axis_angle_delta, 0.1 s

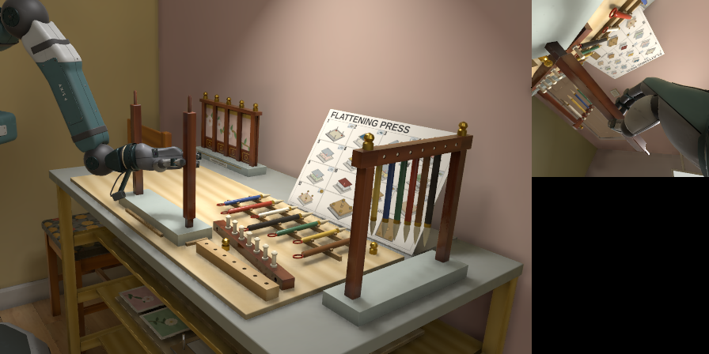R 756 153 190, 90 -37 22, 38 92 -1, 15, tips 16 32 124, 24 62 125, 7 62 125. Base. Camera 1394 -695 462, -45 85 -28, 88 48 5

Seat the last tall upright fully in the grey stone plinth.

position: 0.0 0.0 -0.3; rotation: -0.23 -0.02 0.97 0.1; gripper: 0.1; thumb: 0.3 2.5 -1.0; index: -0.2 -1.2 -0.4; middle: -0.2 -1.2 -0.5
base: 0.0 0.0 0.0
